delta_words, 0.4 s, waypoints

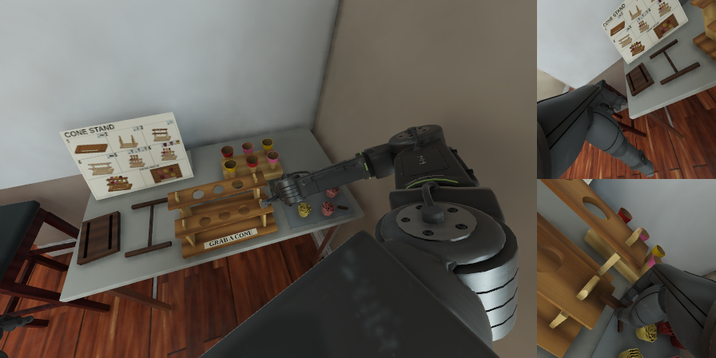R 24 634 415, 0 100 0, -30 0 95, 0, tips 12 30 104, 13 47 106, 5 38 53, -8 35 48, -18 34 44. L -471 513 -5, 0 100 0, 57 0 -82, 81, tips 13 10 103, 18 -89 104, 3 -89 105, -11 -90 102, -24 -88 86. Base. Head -34 52. Camera 775, 0 78 62, 100 0 0

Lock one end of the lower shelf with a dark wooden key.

R left 4 down 2 near 6 tipaway 0 close 1t501513495i502488495m500499500r500500500l500500500 L right 0 B500500500 E501500
